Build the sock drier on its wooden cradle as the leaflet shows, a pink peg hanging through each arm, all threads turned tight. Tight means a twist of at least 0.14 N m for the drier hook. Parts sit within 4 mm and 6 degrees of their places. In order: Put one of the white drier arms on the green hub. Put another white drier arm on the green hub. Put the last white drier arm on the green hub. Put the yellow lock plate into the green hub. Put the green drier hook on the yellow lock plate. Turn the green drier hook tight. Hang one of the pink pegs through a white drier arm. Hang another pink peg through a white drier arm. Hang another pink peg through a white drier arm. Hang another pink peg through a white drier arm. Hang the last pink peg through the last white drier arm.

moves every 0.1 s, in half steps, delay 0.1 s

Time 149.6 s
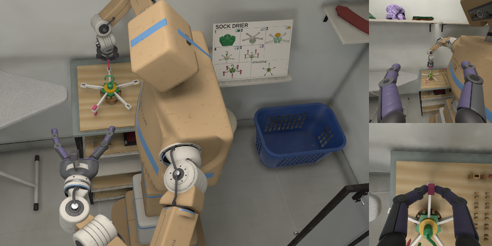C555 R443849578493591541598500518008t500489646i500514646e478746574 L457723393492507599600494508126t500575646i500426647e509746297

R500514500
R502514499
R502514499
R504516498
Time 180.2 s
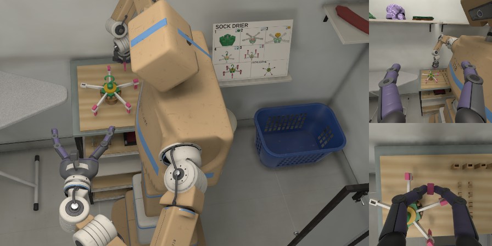C555 R462845572494591540599500516009t500487645i500512646e482738576 L457723393492507599600494508126t500575646i500426647e509746297

R452488475501462502500
R453490474500462500500
R456490475500462500500
R457490477500462500500
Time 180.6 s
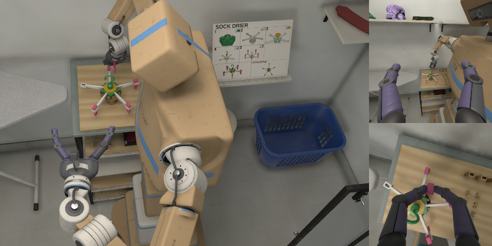C555 R450843565481591537588499547009t500487645i500512646e481740576 L457723393492507599600494508126t500575646i500426647e509746297

R458492479500462500500
R458494479498460501500
R458494479498460501500
R461494480501462502500
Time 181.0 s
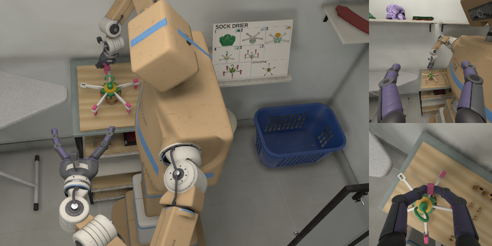C555 R441843561473591531574499567009t500487645i500512646e481739576 L457723393492507599600494508126t500575646i500426647e509746297

R461496480501462502500
R461500481498462501500
R461502484498460501500
R461506484498460501500
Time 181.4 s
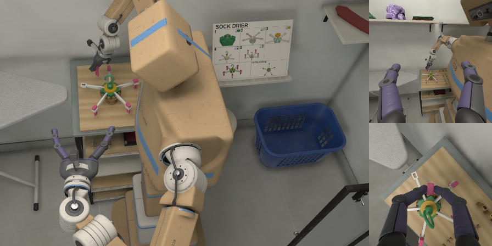C555 R432842557466591523553499585009t500487645i500512646e481739576 L457723393492507599600494508126t500575646i500426647e509746297

R461510484500462500500
R461512484501464502500
R463514485499470503500
R472514489498478501500
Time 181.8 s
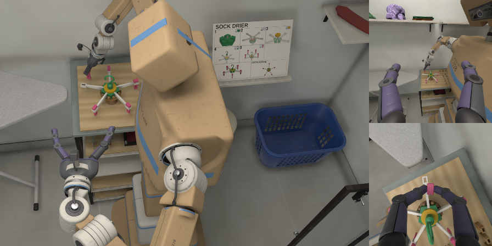C555 R422845553461591511525499597009t500487645i500512646e480743575 L457723393492507599600494508126t500575646i500426647e509746297

R480512492500484500500
R488506495500490500500
hold
hold
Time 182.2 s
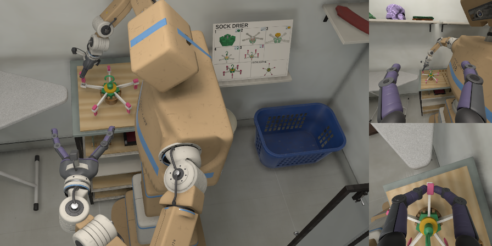C555 R418848552460591507515499599009t500487645i500512646e479746574 L457723393492507599600494508126t500575646i500426647e509746297

hold
R503504501500498500500
R503512501
R503516501
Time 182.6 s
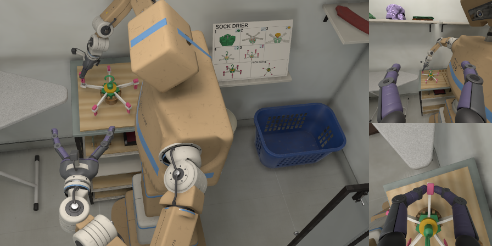C555 R418849552460591506514500599009t500487645i500512646e479747574 L457723393492507599600494508126t500575646i500426647e509746297

R503514501
R504514498
R504514498
R502516499
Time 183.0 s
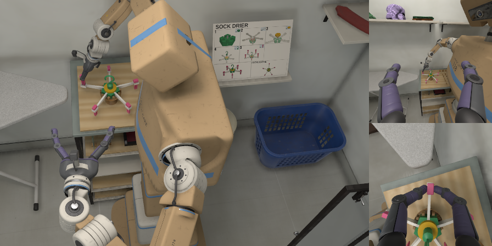C555 R418853552460591506514500599009t500487645i500512646e479750574 L457723393492507599600494508126t500575646i500426647e509746297

R502518499
R502524499
R503526501
R502528499
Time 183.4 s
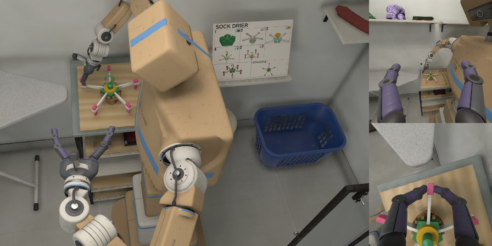C555 R418858552460591506514500599009t500487645i500512646e478753573 L457723393492507599600494508126t500575646i500426647e509746297

R504526498
R504522498
R504516498
R503508501t500513494i500484493
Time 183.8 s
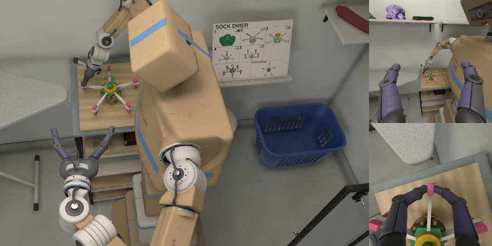C555 R418863552460591506514500599009t500487645i500512646e478758571 L457723393492507599600494508126t500575646i500426647e509746297

hold
hold
hold
Rt500506498i500491497
R502498499t500499500i500499500
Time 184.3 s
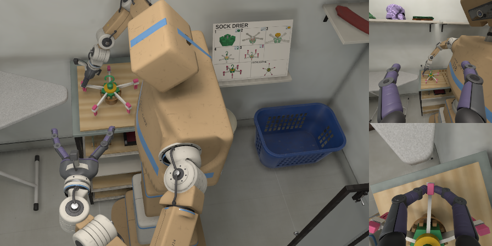C555 R418864552460591506514500599009t500487645i500513646e478759571 L457723393492507599600494508126t500575646i500426647e509746297

Rt500498500i500502500
Rt500496500i500504500
Rt500490500i500511500
Rt500481500i500519500
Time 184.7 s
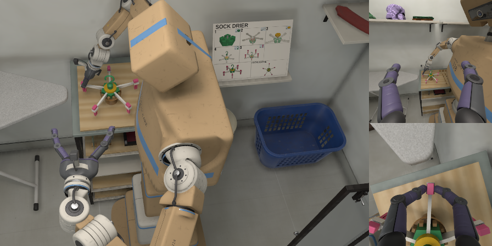C555 R418865552460591506514500599014t500484646i500515646e478759571 L457723393492507599600494508126t500575646i500426647e509746297

Rt500485500i500516500
hold
Ri500503500
Ri500501500
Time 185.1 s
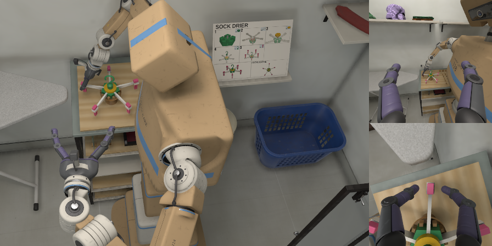C555 R418864552460591506514500599049t500467646i500533646e478759571 L457723393492507599600494508126t500575646i500426647e509746297

R502488499
R502470499
R507448496
R519430493
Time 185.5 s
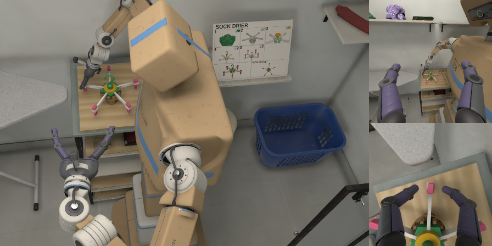C555 R418859552460591506514500599050t500467646i500533646e479755573 L457723393492507599600494508126t500575646i500426647e509746297

R529416486
R538406481
R538406478
R535418480
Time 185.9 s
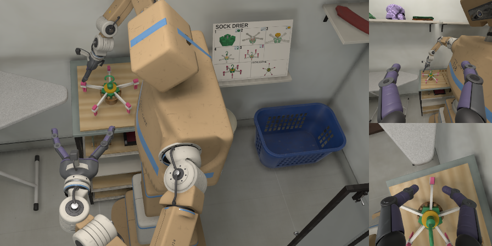C555 R424843549459591506514499599050t500467646i500533646e480743575 L457723393492507599600494508126t500575646i500426647e509746297

R528434484
R519454488
R513472494
R507486496
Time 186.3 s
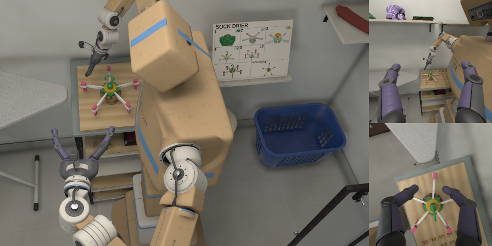C555 R428831546459591506514499599050t500467646i500533646e482730576 L457723393492507599600494508126t500575646i500426647e509746297

hold
hold
hold
hold
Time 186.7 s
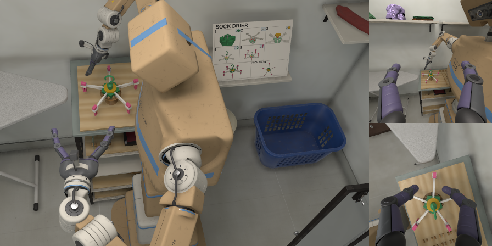C555 R429831545460591506514500599050t500467646i500533646e483729576 L457723393492507599600494508126t500575646i500426647e509746297

hold
hold
hold
hold
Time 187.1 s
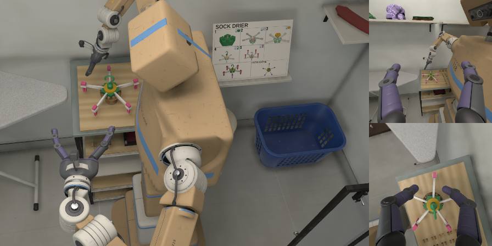C555 R429831545460591506514500599050t500467646i500533646e483729576 L457723393492507599600494508126t500575646i500426647e509746297

hold
hold
hold
hold
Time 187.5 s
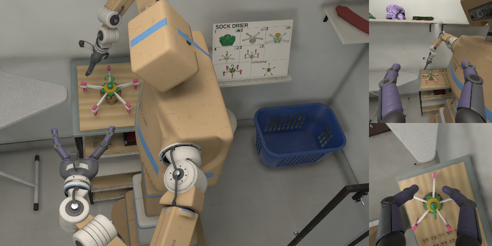C555 R429831545460591506514500599050t500467646i500533646e483729576 L457723393492507599600494508126t500575646i500426647e509746297

done
